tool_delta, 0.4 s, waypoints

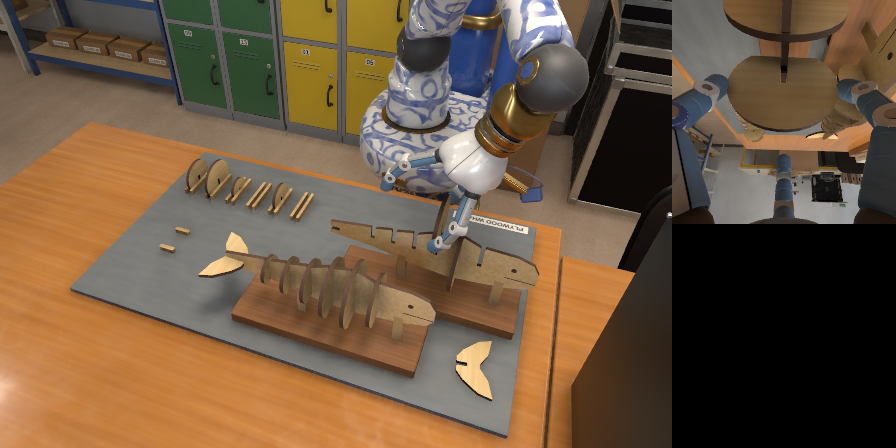R 132 488 570, -41 89 17, -72 -20 -66, 110, tips 0 -62 147, 50 32 148, -59 34 147. Base. Camera 686, 0 67 74, 100 1 0

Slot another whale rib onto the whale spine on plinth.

R511494523500500500485t500507500i493492501m500500500 B500500500
